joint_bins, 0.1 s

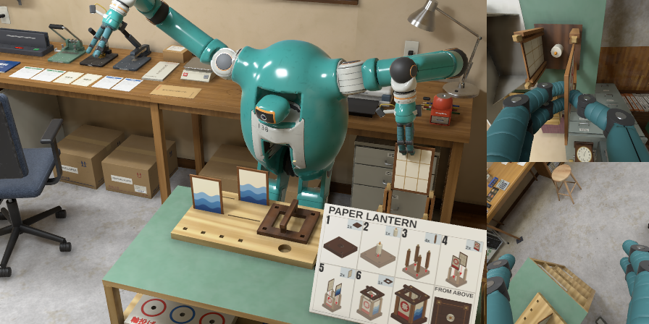R joints 41 120 1 97 -82 87 -25, 405 -522 525, 59 -29 -75, -68 -68 -28, 126, tips 0 -75 146, 12 74 147, -12 74 147. L joints 111 112 -84 112 -79 102 -157, 335 486 338, 7 18 -98, -100 0 -7, 0, tips 0 8 145, 12 -8 146, -12 -7 146. Torso joints 482. Base. Camera 1924 715 1221, -78 -37 -51, -41 91 -3

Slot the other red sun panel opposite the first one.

128 128 128 128 128 128 128 255 128 128 128 128 128 128 128 128 128 127 128 127 129 127 126 128 0 128 128 128 128 128 128 128 128 128 128 128 128 128
